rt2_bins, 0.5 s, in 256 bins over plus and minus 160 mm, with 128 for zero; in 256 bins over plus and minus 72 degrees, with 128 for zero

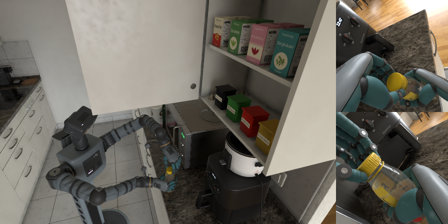R 550 216 83, 34 93 -13, 94 -34 0, 11, tips 15 28 121, 21 58 123, 4 50 123, -12 55 120, -28 70 109. L 537 188 168, 0 0 -100, -95 32 0, 28, tips 24 -26 124, 20 -73 126, 3 -66 125, -12 -62 122, -27 -64 110. Camera 929 -512 1025, -43 74 -51, 87 50 -1

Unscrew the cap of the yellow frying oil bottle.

0 128 128 128 128 128 128 255 128 128 128 128 128 128 128 128 128 128 128 128 128 128 128 128 128 128 128 128 200 224 122 130 131 128 129 128 128 127 129 128 128 128 128 128 128
